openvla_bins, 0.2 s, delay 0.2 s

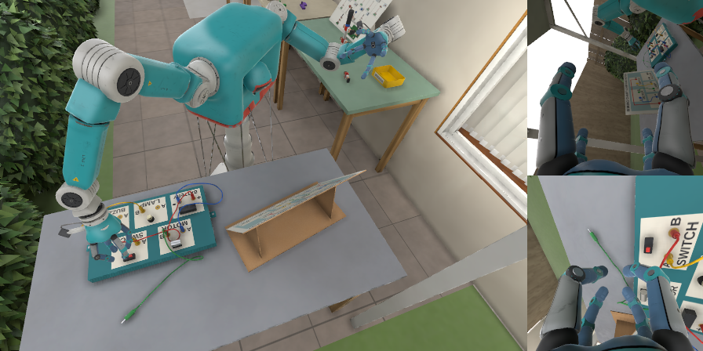R -402 212 726, 13 83 55, 53 -53 67, 33, tips 0 -23 123, 23 0 123, 0 24 123, -23 0 123. L 327 -401 871, -68 62 -40, -66 -27 70, 126, tips 0 73 123, 73 0 123, 0 -73 123, -73 0 123. Base. Camera 880, 3 -60 -80

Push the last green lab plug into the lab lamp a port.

134 147 126 110 147 166 67 128 128 128 128 128 128 128 128 128 128 128 128 128 128 128 128 128 128 255 128 128 128 128 128 128 128 128 128 128 128 128 128 128 128
